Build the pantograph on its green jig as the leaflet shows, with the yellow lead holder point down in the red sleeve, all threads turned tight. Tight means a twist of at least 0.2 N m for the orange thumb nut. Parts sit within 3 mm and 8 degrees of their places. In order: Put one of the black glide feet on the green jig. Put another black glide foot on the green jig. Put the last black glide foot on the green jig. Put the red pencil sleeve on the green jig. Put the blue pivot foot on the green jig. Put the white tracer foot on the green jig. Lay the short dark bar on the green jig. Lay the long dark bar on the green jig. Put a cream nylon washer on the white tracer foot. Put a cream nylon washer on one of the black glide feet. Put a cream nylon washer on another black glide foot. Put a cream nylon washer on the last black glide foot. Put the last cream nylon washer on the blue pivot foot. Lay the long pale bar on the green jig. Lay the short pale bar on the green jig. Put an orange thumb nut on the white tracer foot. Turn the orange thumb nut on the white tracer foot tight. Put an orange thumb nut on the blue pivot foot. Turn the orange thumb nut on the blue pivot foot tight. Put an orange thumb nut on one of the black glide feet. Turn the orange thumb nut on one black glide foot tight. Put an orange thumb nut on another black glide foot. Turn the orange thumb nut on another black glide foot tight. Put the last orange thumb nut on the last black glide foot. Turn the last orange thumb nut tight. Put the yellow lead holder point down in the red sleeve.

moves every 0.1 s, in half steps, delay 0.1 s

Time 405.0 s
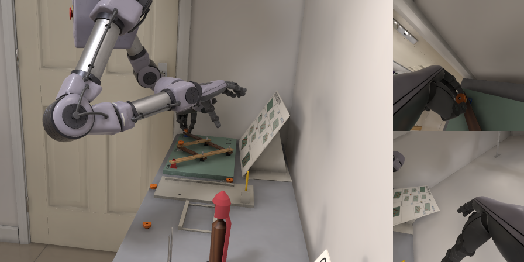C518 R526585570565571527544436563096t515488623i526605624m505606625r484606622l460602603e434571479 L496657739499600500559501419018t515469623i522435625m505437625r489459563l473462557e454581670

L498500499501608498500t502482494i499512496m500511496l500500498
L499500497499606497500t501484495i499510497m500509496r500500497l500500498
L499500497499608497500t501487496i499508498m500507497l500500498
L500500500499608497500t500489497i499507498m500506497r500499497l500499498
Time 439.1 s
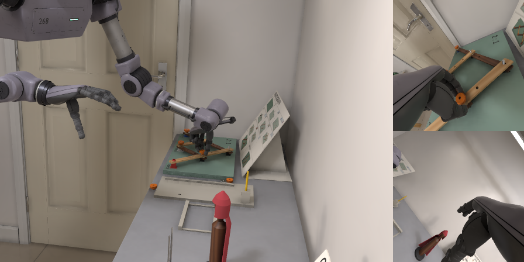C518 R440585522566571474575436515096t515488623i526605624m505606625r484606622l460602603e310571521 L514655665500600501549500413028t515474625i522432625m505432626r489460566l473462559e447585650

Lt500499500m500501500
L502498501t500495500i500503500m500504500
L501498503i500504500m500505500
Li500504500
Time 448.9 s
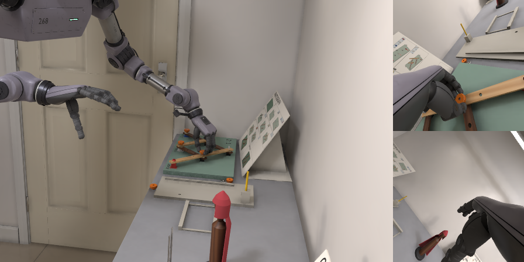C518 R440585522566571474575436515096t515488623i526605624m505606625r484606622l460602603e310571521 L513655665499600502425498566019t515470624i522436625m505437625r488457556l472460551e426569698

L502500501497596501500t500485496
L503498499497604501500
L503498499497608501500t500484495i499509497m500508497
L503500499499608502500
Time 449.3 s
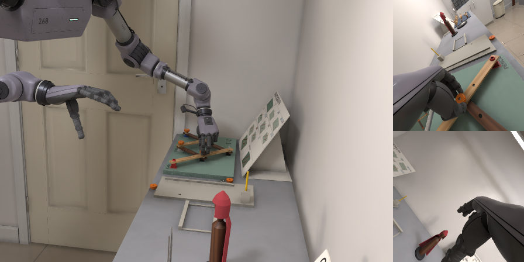C518 R440585522566571474575436515096t515488623i526605624m505606625r484606622l460602603e310571521 L513655666501600501482499598019t515470624i522436625m505437625r488457556l472460551e441568694

L503500499501606503500t500486496m500507498
L503500499501606503500
L501500498501608503500
L502500496501608503500
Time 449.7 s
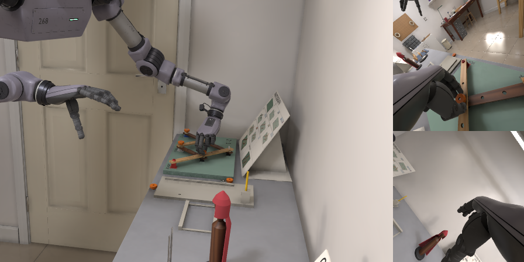C518 R440585522566571474575436515096t515488623i526605624m505606625r484606622l460602603e310571521 L514655666501600500556499583019t515469624i522436625m505436625r488457556l472460551e459571675

L502500496503608503500t501487496i499508498
L502498496503588503500m500507497
L500498496503546503500i499507498
L500500500502514501500
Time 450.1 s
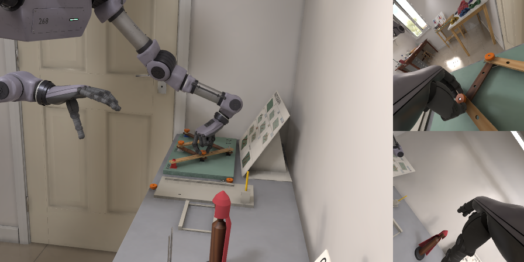C518 R440585522566571474575436515096t515488623i526605624m505606625r484606622l460602603e310571521 L514655665500600499597500524019t515470624i522436625m505436625r488457556l472460551e470570656

L500500500
hold
hold
hold
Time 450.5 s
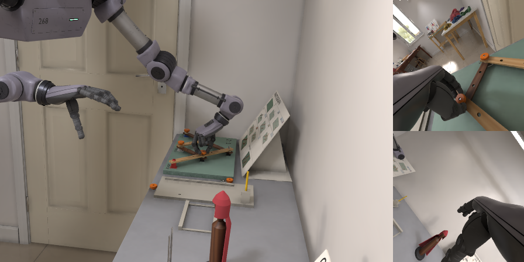C518 R440585522566571474575436515096t515488623i526605624m505606625r484606622l460602603e310571521 L514655665500600500598500518019t515470624i522436625m505437625r488457556l472460551e470571654

Lt500493498i500504499m500503499
L498500499500492500500t500499500i500501500m500501500
L497500501500456500500t500501500i500499500m500499500
L497500503500418500500
L498500504500398500500t500501500i500499500m500499500
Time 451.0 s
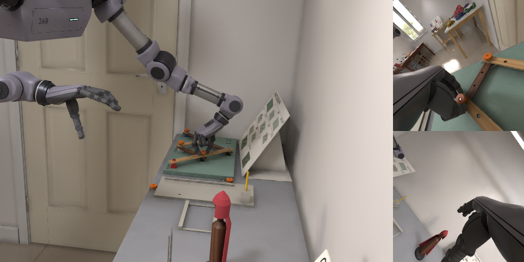C518 R440585522566571474575436515096t515488623i526605624m505606625r484606622l460602603e310571521 L514655665500600500595500531021t515471624i522435625m505436625r488457556l472460551e469571657

L497500501500392500500i500499500m500499500
L498500499499392497500t501502500i500498500m500498500
L498500499499394497500
L497500501496392498500t500501500
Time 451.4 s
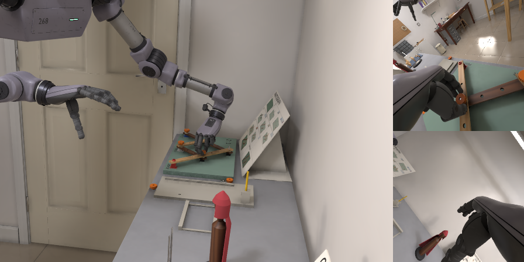C518 R440585522566571475575436515096t515488623i526605624m505606625r484606622l460602603e310571520 L513655666500600502548498588024t515473624i522433625m505434625r488457556l472460551e457572677

L498498499496394498500m500499500r500501504l500501503
L498498499499396497500m500499500r500502506l500501504
L498500499499396497500t500501500m500499500r500503507l500501504
L498502499497404497500r500501505l500501505
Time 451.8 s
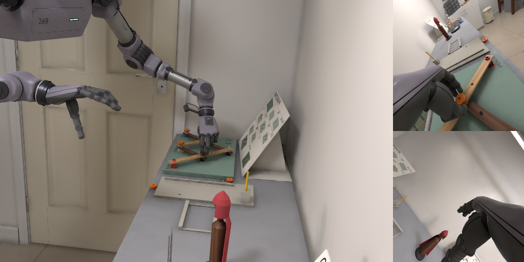C518 R440585522566571475575436515096t515488623i526605624m505606625r484606622l460602603e310571520 L513655666499600502474498597027t515474624i522432625m505433625r488459559l473461554e440568695

L499500497498416495500i500499500r500500504
L500500496500418496500l500501503
L500498496500420496500
L500500496500420496500
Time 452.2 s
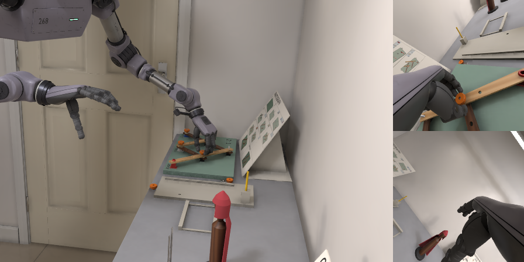C518 R440585522566571474575436515096t515488623i526605624m505606625r484606622l460602603e310571521 L513655666499600501421498561028t515475624i522432625m505432625r489460565l473462558e425569698

L502500496501416498500
L502500496501410498500l500500501
L502500496503404497500r500500501
L501500498503398497500
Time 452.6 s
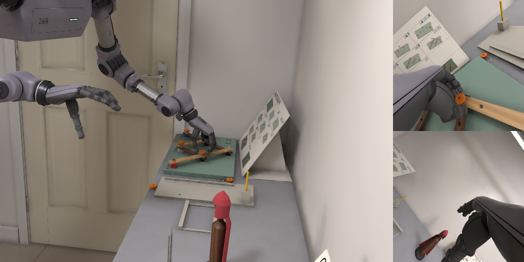C518 R440585522566571474575436515096t515488623i526605624m505606625r484606622l460602603e310571521 L513655665499600499400499505028t515475624i522431625m505432625r489460565l473462559e416578688

L503500497503394499500
L503500499503392499500
L503498497503392499500
L503498499503394499500
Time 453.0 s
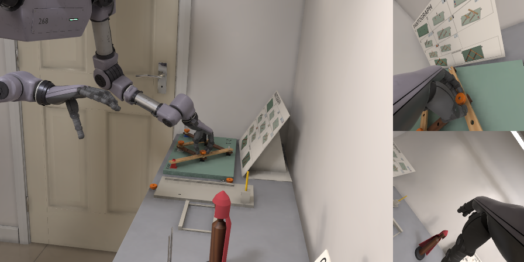C518 R440585522566571474575436515096t515488623i526605624m505606625r484606622l460602603e310571521 L513655665499600499424499435028t515475624i522431625m505432625r489460566l473462560e417587671

L503498499502394501500
L503498499504394502500
L503498499504392502500
L503500499502394501500
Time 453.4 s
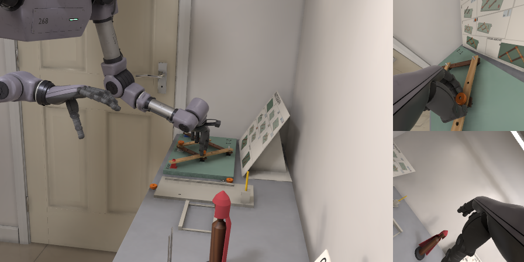C518 R440585522566571474575436515096t515488623i526605624m505606625r484606622l460602603e310571521 L513655665500600499492499400028t515475624i522431625m505432625r489460566l473462560e432589656

L502498501502408501500
L502496501501446503500
hold
hold
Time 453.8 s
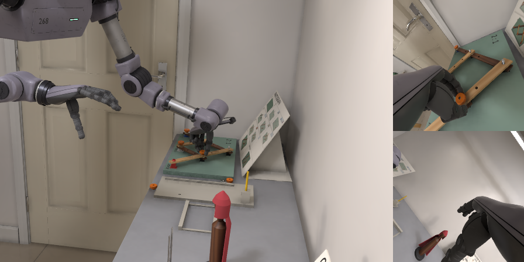C518 R440585522566571474575436515096t515488623i526605624m505606625r484606622l460602603e310571521 L514655665501600500550500413028t515475624i522431625m505432625r489460566l473462560e448585650

hold
L500500500t500498500i500503500m500503500
Lt500496500i500505500m500505500
L499502502500502500500
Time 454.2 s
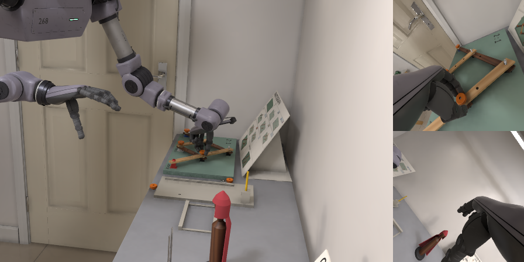C518 R440585522566571474575436515096t515488623i526605624m505606625r484606622l460602603e310571521 L514655665500600500551500414028t515474624i522432625m505432625r489460566l473462560e448585650

L500500500500510500500i500501499m500501499
L500500500500544500500t501487496i500506498m500505497r500500498l500500498
L499502497500582500500t502477492i499511496m500510495r500500497
L496502500500602500500t503472489i499514496m500513495l500500497
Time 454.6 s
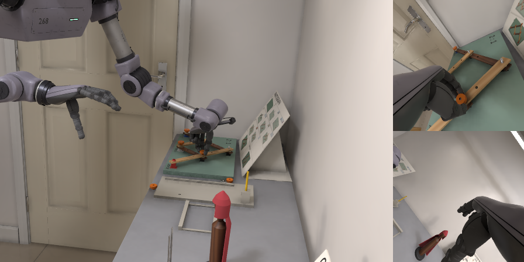C518 R440585522566571474575436515096t515488623i526605624m505606625r484606622l460602603e310571521 L514655665500600500539500408021t515471624i522435625m505436625r489460566l473462559e445586650

L497500501500608500500t503472488i499516495m500514494r500500497
L500500500500606500500t503472488i499518494m500515494r500500497l500500498
L500500500498608499500t502473489i499517494m500514494l500500498
L498500499498608499500t502476491i499516495m500512495r500500497l500500498
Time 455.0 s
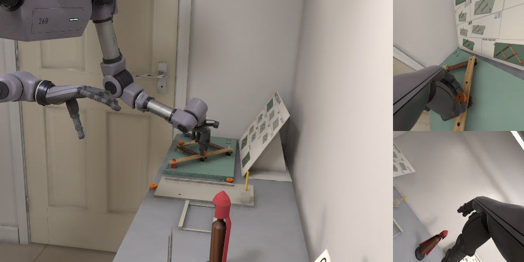C518 R440585522566571474575436515096t515488623i526605624m505606625r484606622l460602603e310571521 L513655665499600501465500406017t516468623i522435625m505437624r489459562l473462556e427589660

L497500501498610499500t501479492i499514496m500511496l500500498
L497500501498608499500t502482494i499511497m500509497r500499497l500499498
L500500500496606498500t501484495i499509497m500508497r500499497l500499498
L500500500496602500500t501487496i499508498m500507498l500499498
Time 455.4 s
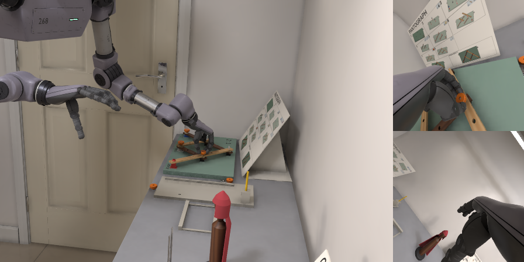C518 R440585522566571475575436515096t515488623i526605624m505606625r484606622l460602603e310571520 L513655665499600501409500458018t515469623i522435625m505437625r488459559l473462554e415584677

L499500502497600501500t501489497m500506498r500499498l500499498
L499500502498592499500
L497500501498586499500r500499499l500499499
L497502501497580501500l500499499
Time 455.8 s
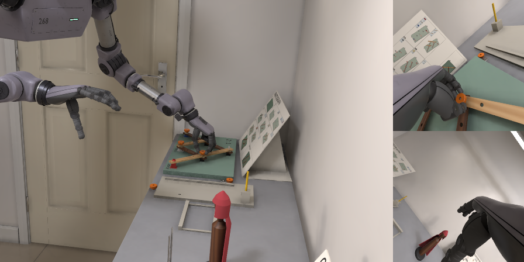C518 R440585522566571474575436515096t515488623i526605624m505606625r484606622l460602603e310571520 L513655665499600502404499528019t515470624i522435625m505437625r488458556l472461551e418575692

L499502502497580503500
L499502502498580504500
L497502501499584502500
L498500499497594501500
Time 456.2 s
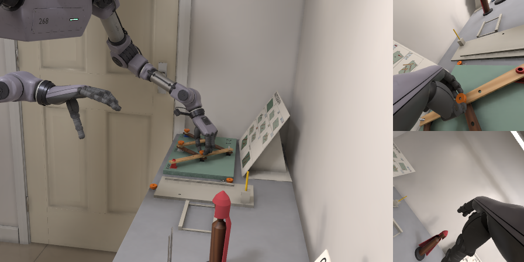C518 R440585522566571474575436515096t515488623i526605624m505606625r484606622l460602603e310571521 L513655666500600502435499576019t515470624i522435625m505437625r488457556l472460551e429568699

L500500500497604503500t501487496
L500500500498608504500
L500500500498608504500
L500500500498608504500
